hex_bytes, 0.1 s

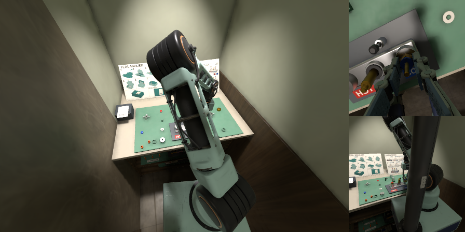R 174 613 497, 0 100 0, 100 0 1, 23. Base. Camera 712, 0 75 66, 100 0 0

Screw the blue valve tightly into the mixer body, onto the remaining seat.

8008008007FE80391AC1D800800800
